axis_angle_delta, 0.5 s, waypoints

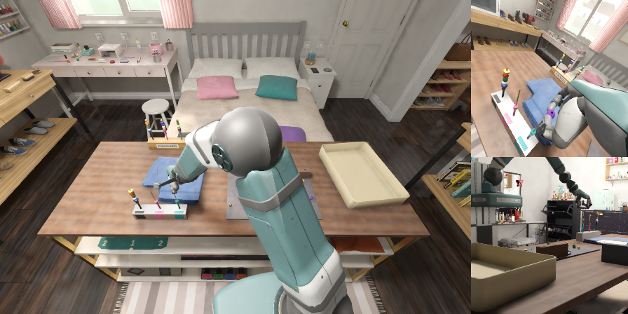R 499 340 1023, -7 25 -97, 97 24 -1, 3, tips 17 33 106, 18 58 108, 7 45 63. Base. Head -8 47. Camera -7 162 1680, 69 -10 -71, -14 -99 0

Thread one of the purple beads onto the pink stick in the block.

position: 0.9 7.8 0.0; rotation: 0.03 0.00 1.00 5.3; gripper: 0.0; thumb: 0.1 0.5 -0.3; index: 0.1 -0.8 -0.4; middle: 0.0 0.0 0.1
base: 0.0 0.0 0.0
